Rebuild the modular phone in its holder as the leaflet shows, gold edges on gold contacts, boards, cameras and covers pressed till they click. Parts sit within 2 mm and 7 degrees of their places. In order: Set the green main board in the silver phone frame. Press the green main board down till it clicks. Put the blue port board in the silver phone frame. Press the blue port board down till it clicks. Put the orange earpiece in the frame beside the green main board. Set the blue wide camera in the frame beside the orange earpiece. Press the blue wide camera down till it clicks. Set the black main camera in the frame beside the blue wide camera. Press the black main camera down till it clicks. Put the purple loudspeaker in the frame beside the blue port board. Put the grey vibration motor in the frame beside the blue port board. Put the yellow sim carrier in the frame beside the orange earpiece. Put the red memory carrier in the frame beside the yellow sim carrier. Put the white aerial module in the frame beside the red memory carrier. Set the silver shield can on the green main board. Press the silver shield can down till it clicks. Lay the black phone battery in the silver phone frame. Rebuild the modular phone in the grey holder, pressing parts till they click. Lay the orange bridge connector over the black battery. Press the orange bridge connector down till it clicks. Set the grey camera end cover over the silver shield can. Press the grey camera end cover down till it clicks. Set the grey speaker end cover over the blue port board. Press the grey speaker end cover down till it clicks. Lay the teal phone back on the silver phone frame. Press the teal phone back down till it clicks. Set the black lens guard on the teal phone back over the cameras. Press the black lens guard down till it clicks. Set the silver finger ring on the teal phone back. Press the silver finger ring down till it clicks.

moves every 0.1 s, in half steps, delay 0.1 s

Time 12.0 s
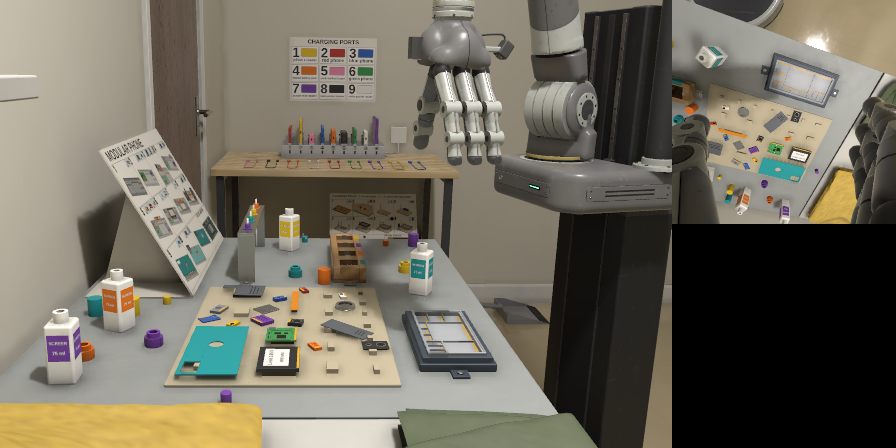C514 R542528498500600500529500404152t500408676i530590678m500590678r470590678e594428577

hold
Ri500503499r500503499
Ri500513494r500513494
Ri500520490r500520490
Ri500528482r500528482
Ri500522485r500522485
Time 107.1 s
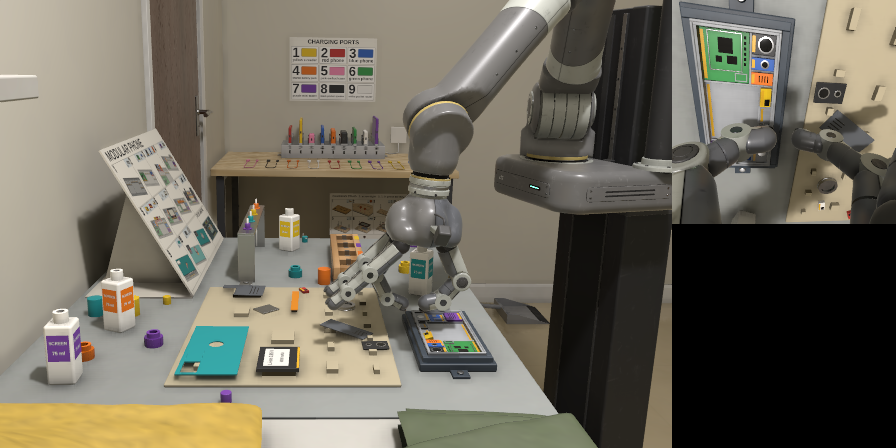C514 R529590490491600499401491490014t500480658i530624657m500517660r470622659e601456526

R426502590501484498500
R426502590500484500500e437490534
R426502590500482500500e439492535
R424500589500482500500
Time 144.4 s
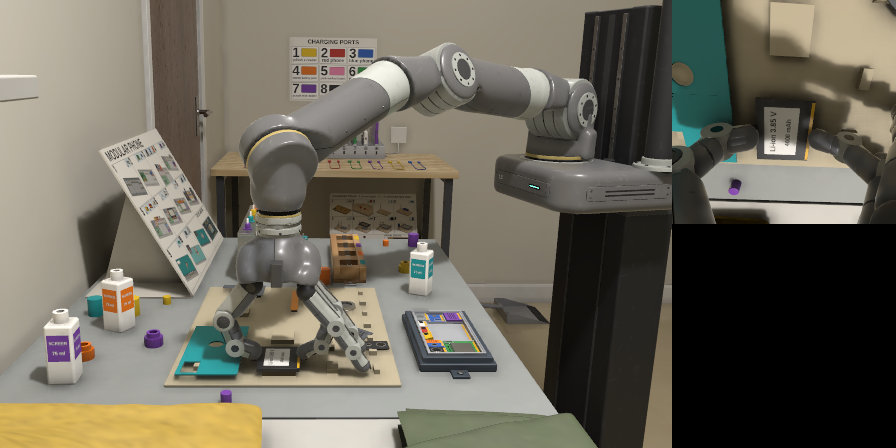C514 R482599462500600501600500503047t500463659i530611668m500534661r470611668e544506535

R500496500
R500490500i500495503r500496502
R500484500
R500476500r500496502
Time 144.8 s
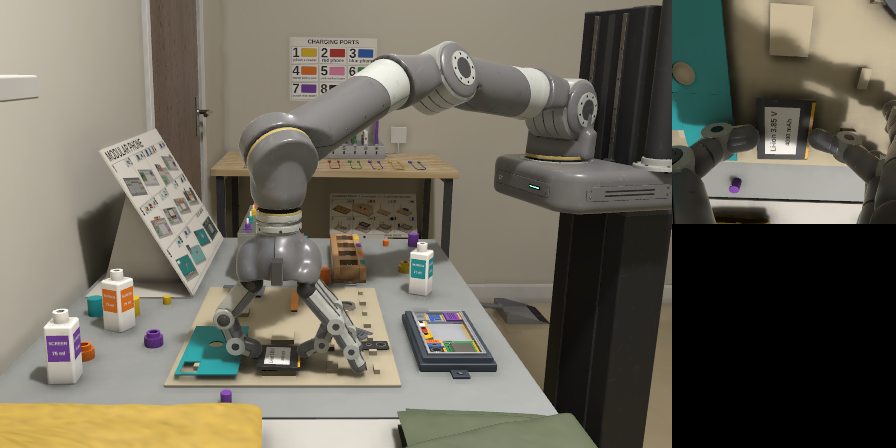C514 R482597462500600501600500503047t500464659i530605671m500534662r470606671e544505535

R500470500m500496499
R500474500
R499488502
hold
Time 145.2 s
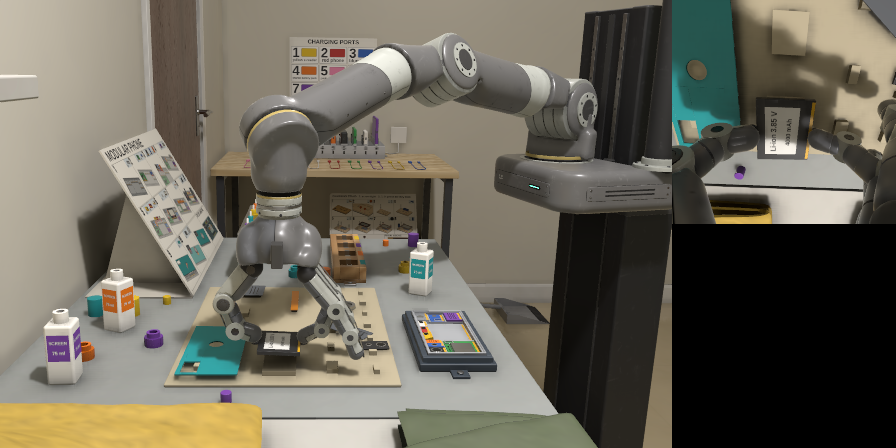C514 R482592462500600500600500503047t500464659i530603673m500534662r470603672e544502535

hold
hold
R521496507
R543496517
R559494526498500499500
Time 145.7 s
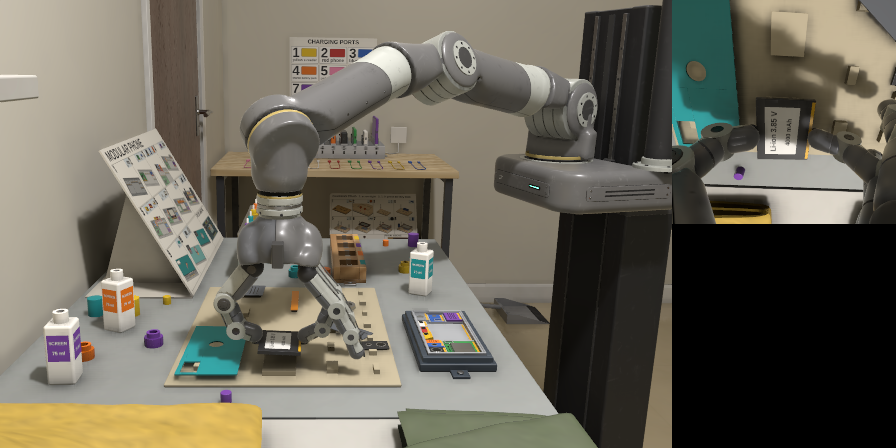C514 R484592463500600501600500503047t500464659i530603673m500534662r470603672e544499537

R569498532
R581498535
R596498540502500496500
R605498546
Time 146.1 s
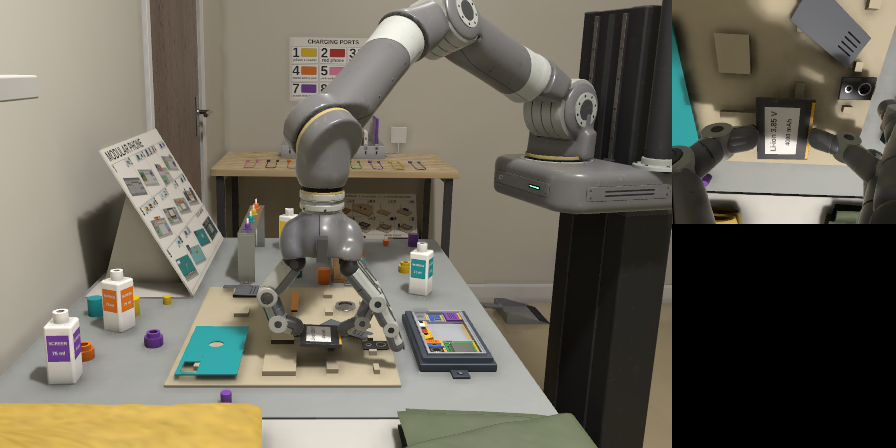C514 R499592469500600500600500503047t500464659i530603673m500534662r470603672e546480544

R610500548502500496500
R612500549500500496500
R610502548
R601502544502500496500
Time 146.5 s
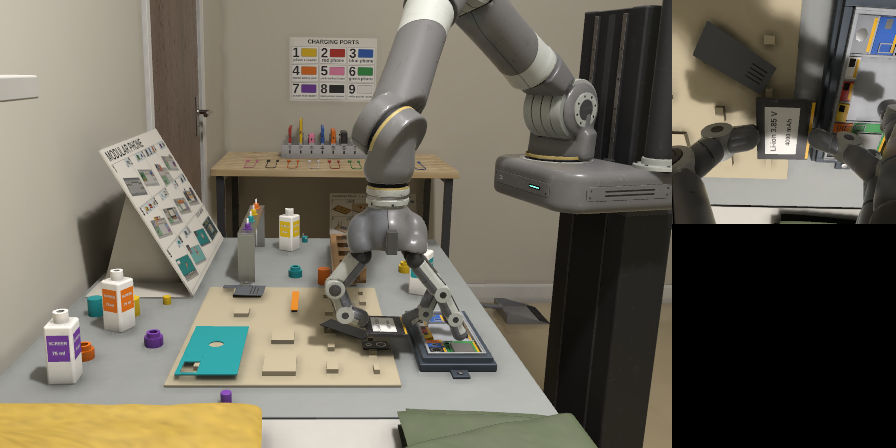C514 R526592480502600499600498503047t500464659i530603673m500534662r470603672e555460553

R588502538
R570504530502500496500
R544510519
R522514510
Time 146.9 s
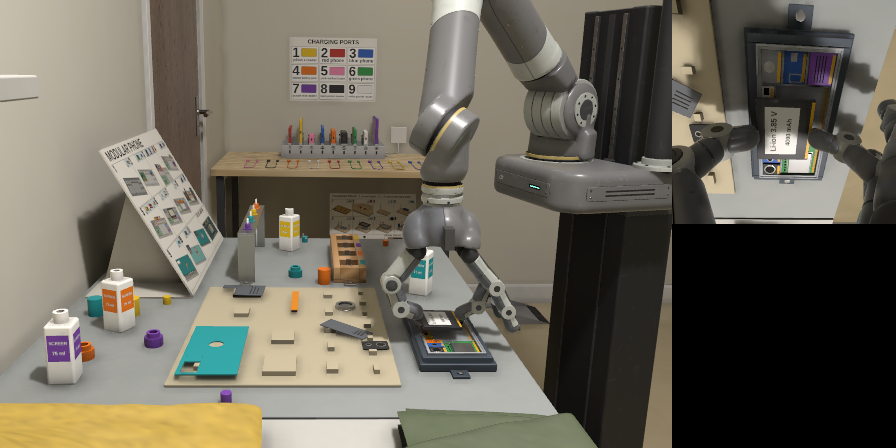C514 R542593487503600500600497503047t500464659i530603673m500534662r470603672e560454555

R509510504
hold
hold
hold
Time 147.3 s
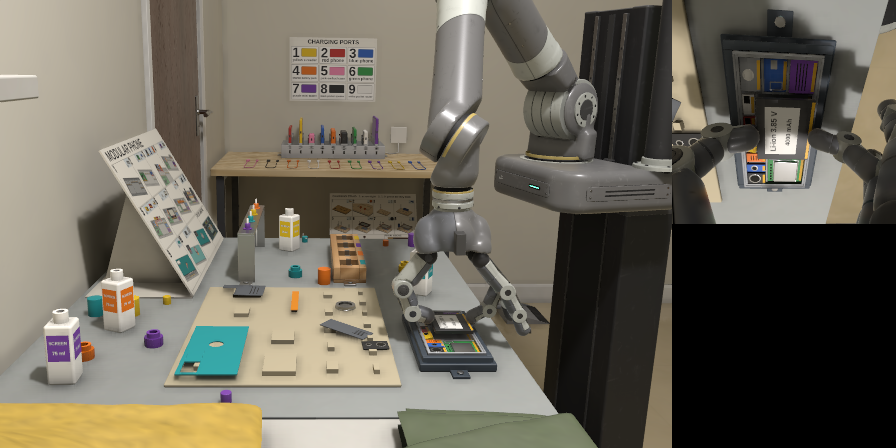C514 R545594488503600500600497503047t500464659i530603673m500534662r470603672e560454554

R500504500
R500506500
R500506500
R500504500499500502500
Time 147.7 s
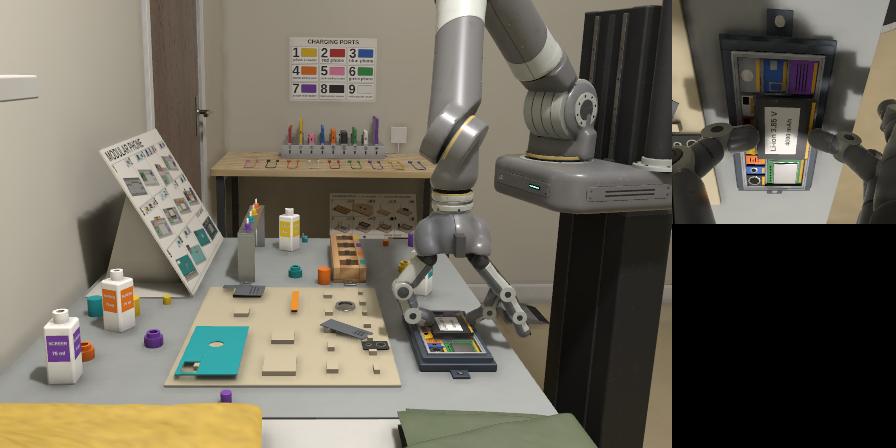C514 R545596488504600500600496503047t500464659i530603673m500534662r470603672e559455554

hold
hold
Rt500501500
Rm500499500
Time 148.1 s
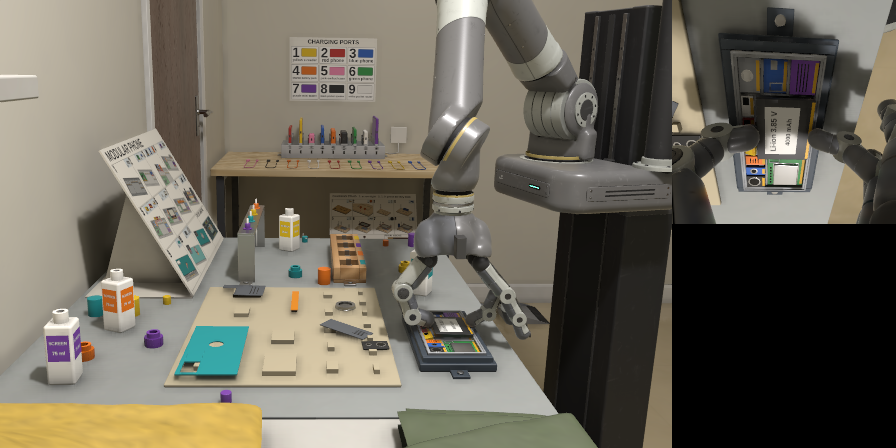C514 R545596488503600500600497503047t500464659i530603673m500534662r470603672e560455553

Rt500500501m500500501
R499496502t500501500
R499492502t500500501i500501499m500500499r500501499
R500488500t500499500i500511493m500501499r500511493
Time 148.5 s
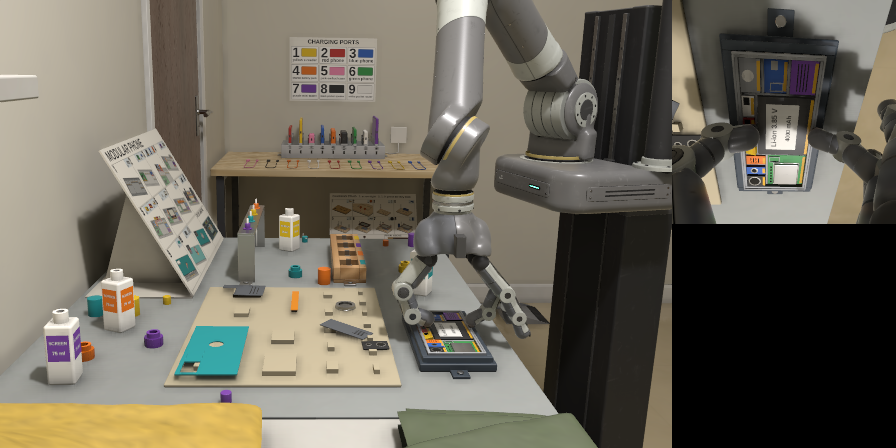C514 R545595488503600500600497503047t500464659i530603673m500534663r470603672e560455554

R500482500i500516489r500516489
R500478500t500499500i500515489r500517489
R500480500i500512491m500501500r500512491
R500488500i500508494
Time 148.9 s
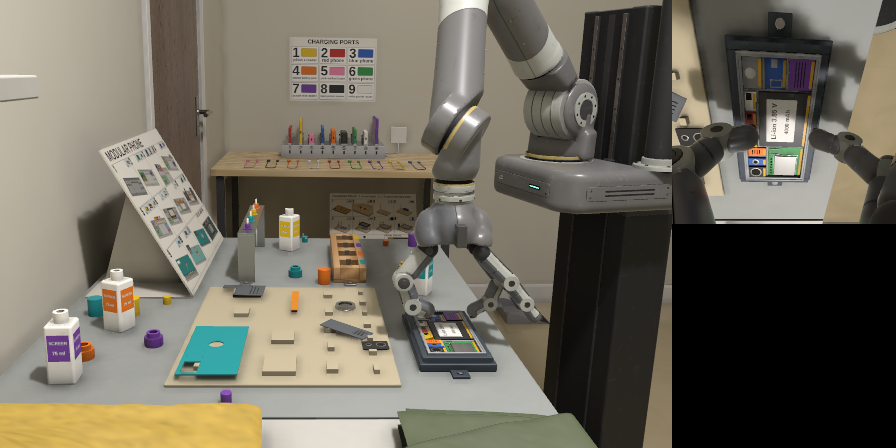C514 R545591488503600500600497503049t500463659i530618662m500535662r470620661e561453555

Ri500505496r500502498
hold
Ri500501499r500503497
R501500498t500503498m500496498r500504496
R507502483500500496500t500503499i500499501m500495499r500503497
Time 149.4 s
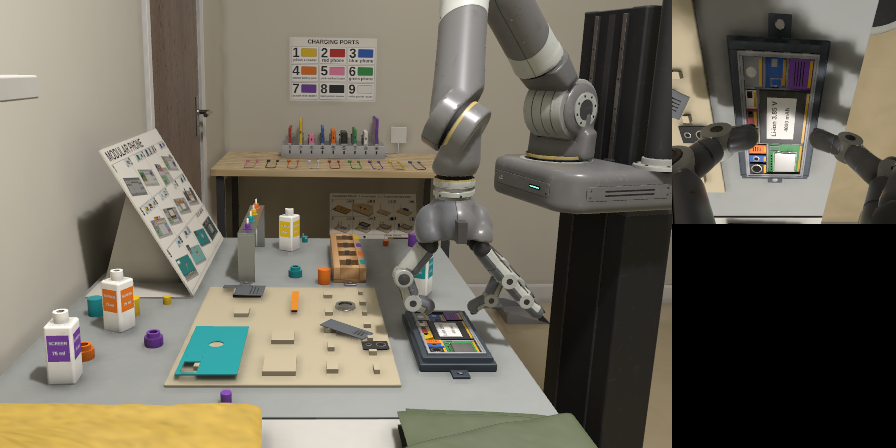C514 R545590488503600500600497503049t500463659i530624657m500535662r470620661e561452556

R513508471500500491500t500503499i500501500m500497499r500505496
R512520472501500492500t500503498i500498501m500495498r500504496
R508528482501500494500t500508497i500494505m500489495r500500499
R504524491t500501499i500499500m500498499r500504497
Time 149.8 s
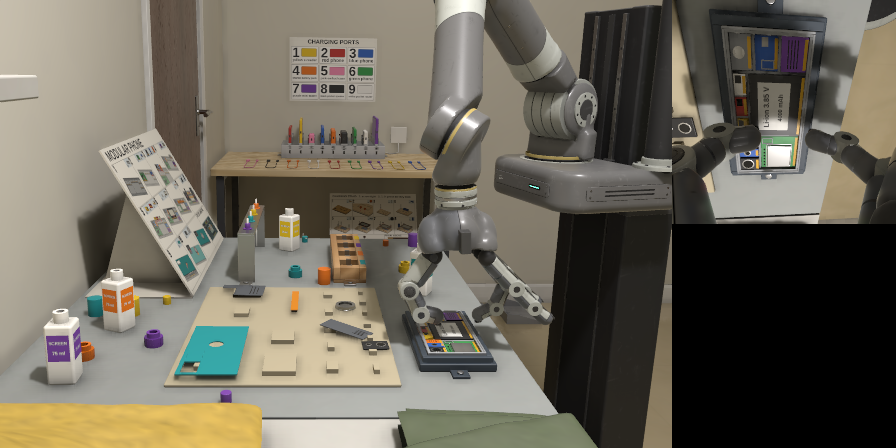C514 R548594482508600501600492503037t500467657i530620661m500528658r470619662e558458552

R502514496t500499501i500503497m500504502
R500504500i500508493m500507503r500505496
R497502501r500505496
R494500499
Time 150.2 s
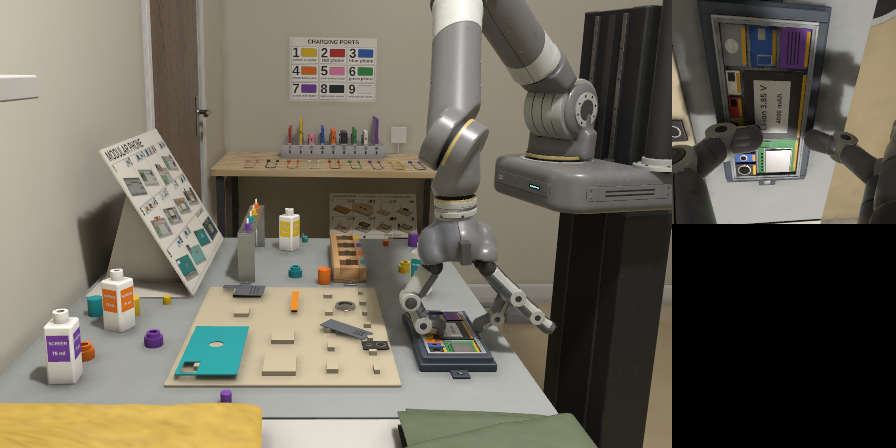C514 R548596482509600500600491503041t500467658i530621661m500531660r470622659e557459551

R492500499
R494500499i500504496
R493500501
hold
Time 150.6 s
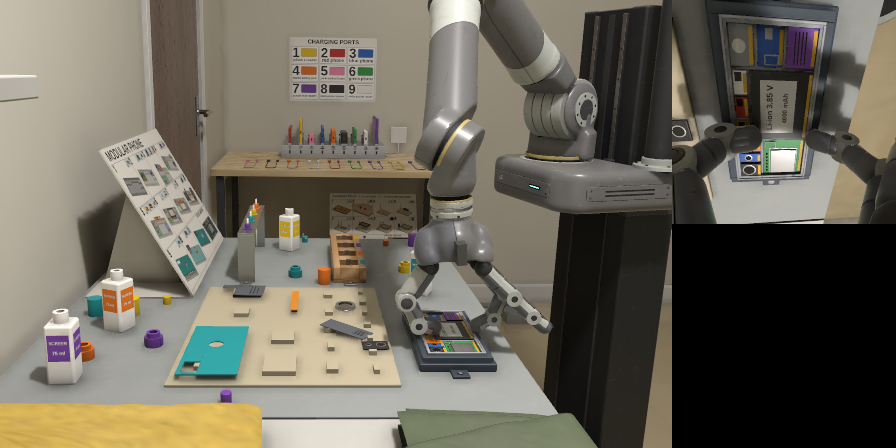C514 R546596482509600500600491503042t500467658i530622659m500531660r470623659e557459551

R497496501i500504496
R500486500
R502478501
R502478501
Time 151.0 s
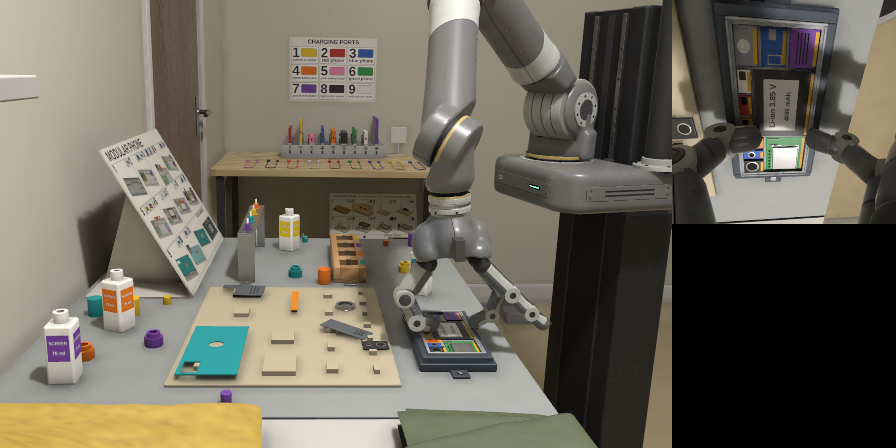C514 R546594482509600500600491503042t500466658i530622660m500531660r470623659e557459552

R500482500
hold
hold
hold
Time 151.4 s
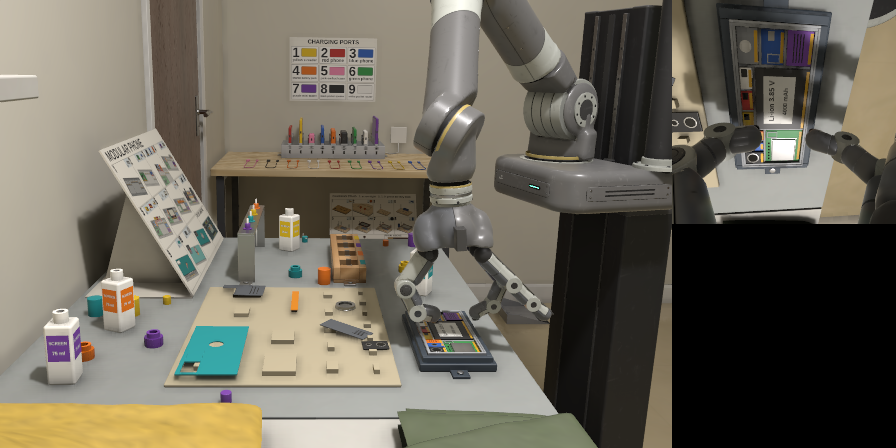C514 R546591482509600500600491503042t500466658i530622660m500531660r470623659e558457553

R484494513502500501500t500509500i500503497m500492500r500502498
R463488525506500502500t500513500m500488500
R433490543508500501500t500512500m500488500
R409498559510500502500t500499499i500503497m500499499r500502498
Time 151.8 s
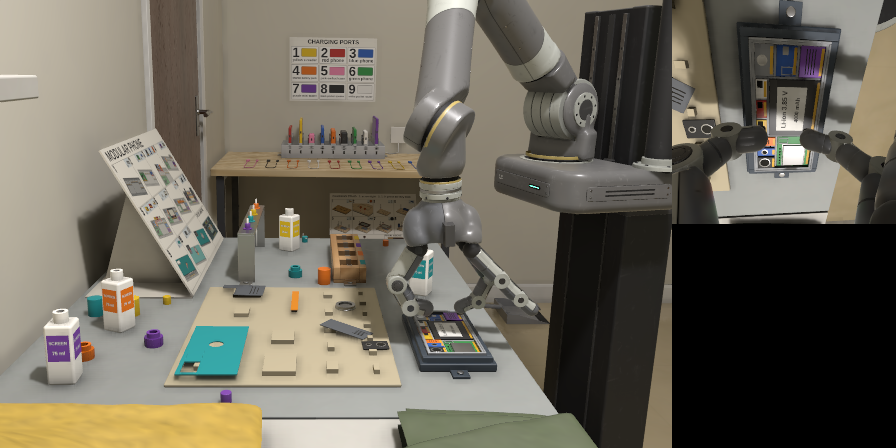C514 R538590487508600504600492502022t500476658i530621660m500522660r470622659e556456556

R394502567512500503500t500502498i500501499m500494497r500499500
R393502569514500504500t500499500i500504496m500497500r500503497
R393502571515498506500t500502500
R393502571515500506500t500504501
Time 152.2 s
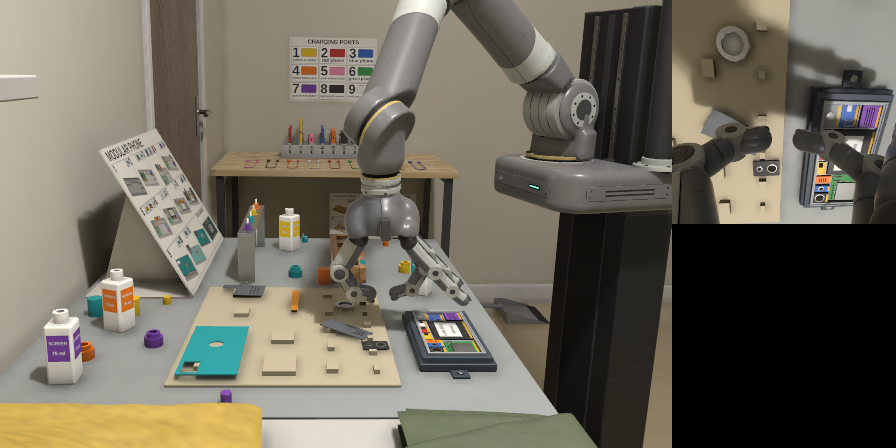C514 R518590501506599512600494502019t500476657i530620661m500518659r470620662e552459560

R393502569514500504500t500503499i500504496m500497499r500504496
R397504566514500504500t500507497i500501499m500489495r500500499
R409506559511500505500t500501499i500504496m500498499r500504497
R426504549509500504500t500504499i500503498m500494498r500502498
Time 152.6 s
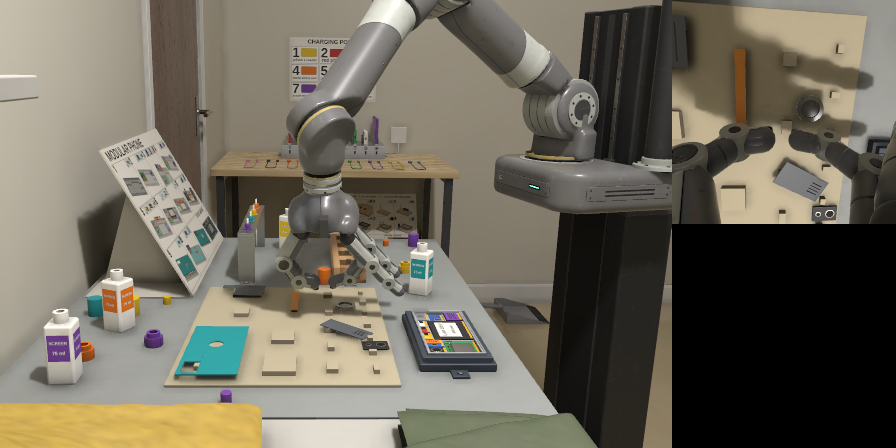C514 R495591516503598521600496502008t500480656i530619662m500512657r470618662e545464562

R445504535507498503500t500499502i500505496m500506503r500505496
R464508523505500504500i500505496r500505496
R481504514503500503500t500499501i500503497
Ri500502498
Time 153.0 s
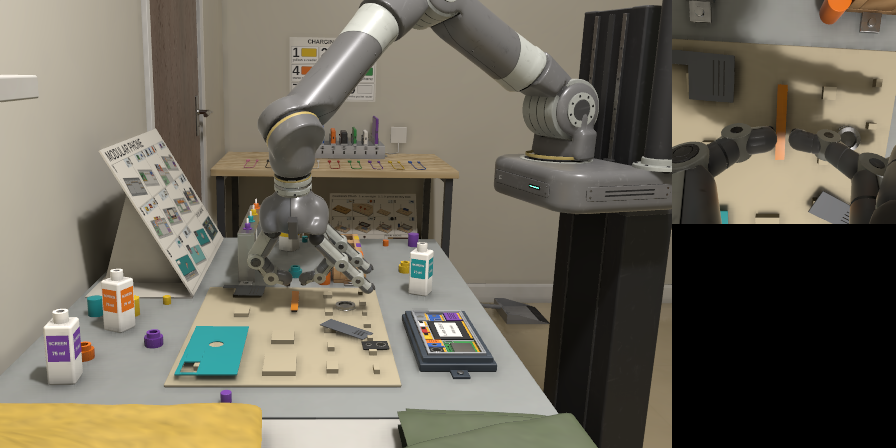C514 R484592524501597525600498502012t500481658i530623659m500516659r470622659e542469563

hold
Rr500501499
R501504498
R501516498
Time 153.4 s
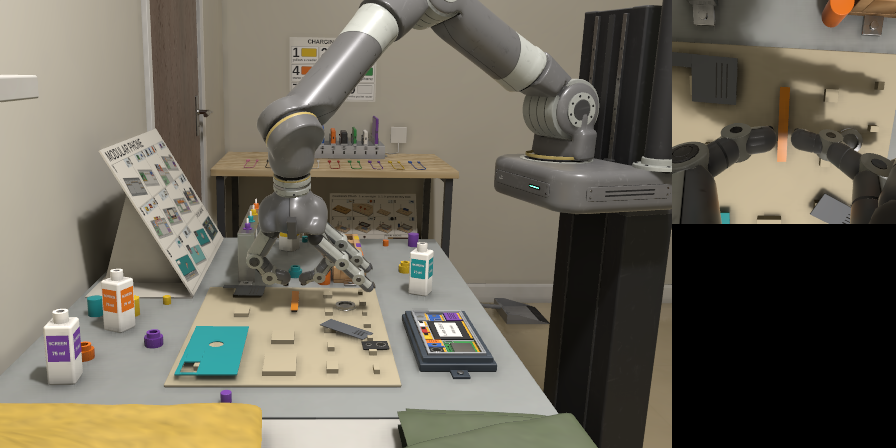C514 R484592524501597526600498502013t500480658i530624657m500517660r470624657e542469563

R503526499
R502528501
R502524501
R500518500
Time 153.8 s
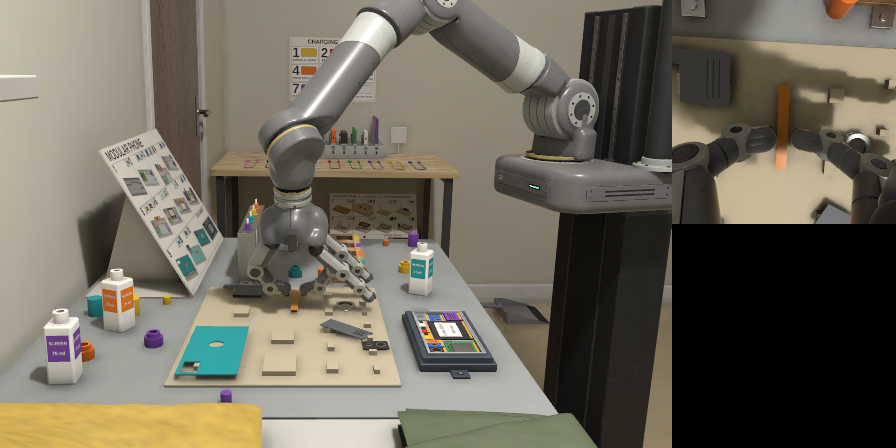C514 R484598524501597526600498502013t500480658i530624657m500517660r470625657e540472562

R500512500
hold
R500502500
hold
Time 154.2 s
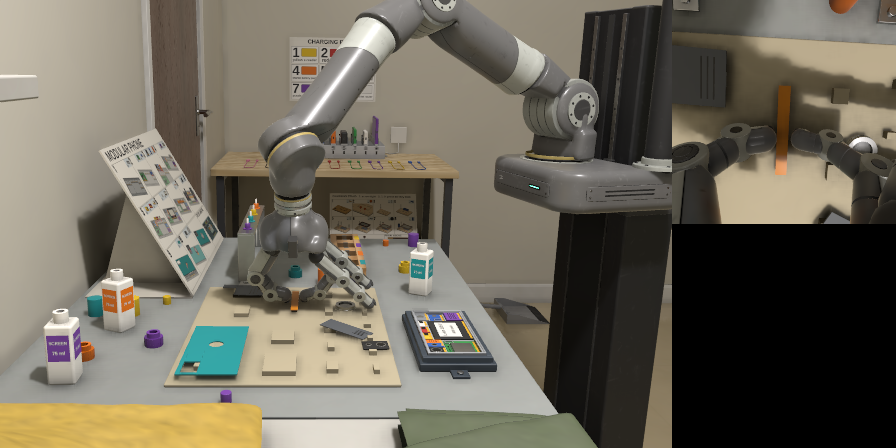C514 R484599524501597526600498502013t500480658i530624657m500517660r470625657e540473562

hold
hold
Rt500505500m500495500
hold
Rt500505500m500495500
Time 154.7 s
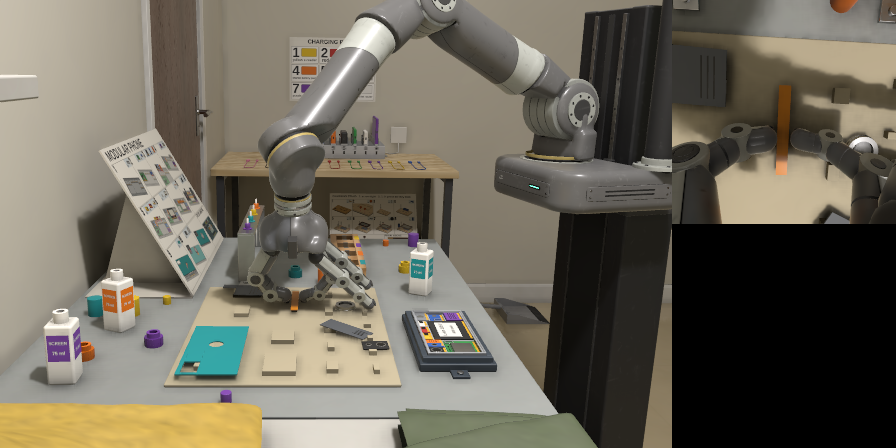C514 R484600524501597526600498502008t500483658i530624657m500514660r470625657e539473562

Rt500504500m500495500
Rt500499500m500499500
Rt500499499i500498502m500499499r500498502
Ri500496503r500496503
Rt500501499m500498499
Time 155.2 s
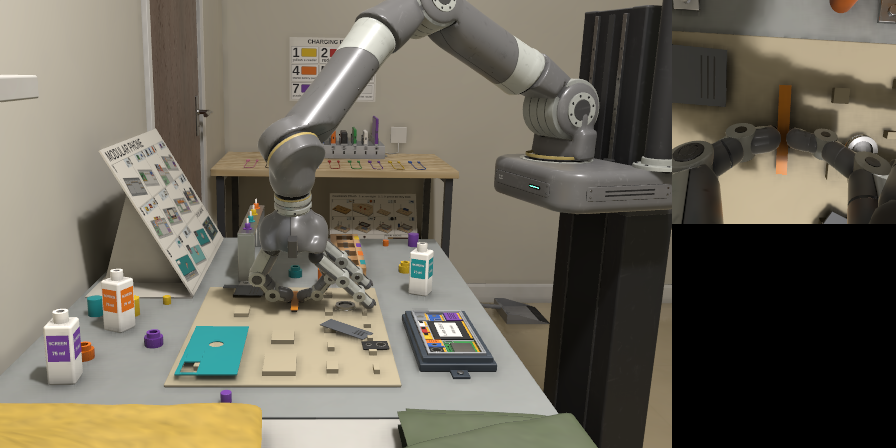C514 R484600524501597526600498502005t500484658i530624657m500512660r470625657e540473562

R499498502i500497502
R500494500i500498502r500497502
R500490500i500498502
R500484500r500498502
